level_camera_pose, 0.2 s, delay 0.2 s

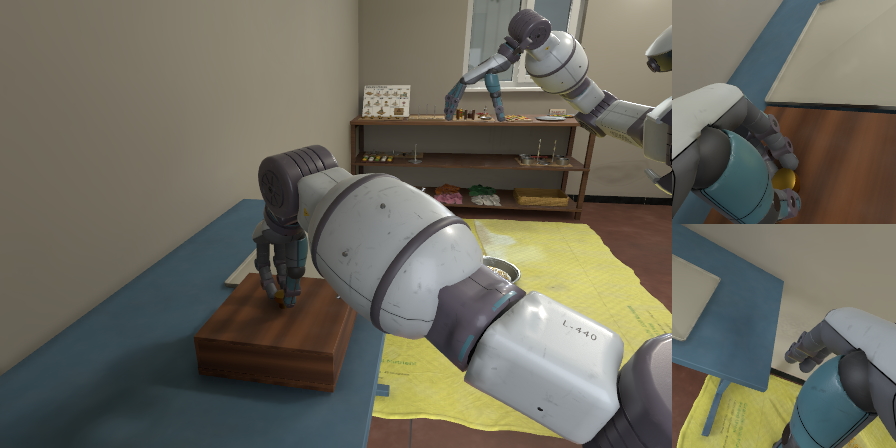R 397 148 1271, 0 100 0, -91 0 40, 119, tips 21 -14 152, 30 130 154, 6 130 155. L -96 362 648, 0 100 0, 55 0 -84, 20, tips 21 -39 153, 34 -79 154, 8 -79 154. Base. Camera 1265, -1 35 94, 100 2 0
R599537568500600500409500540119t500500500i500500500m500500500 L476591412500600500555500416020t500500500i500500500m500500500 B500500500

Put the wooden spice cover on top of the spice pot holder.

L476591412500600500554500416034t501509499i500494500m501491500
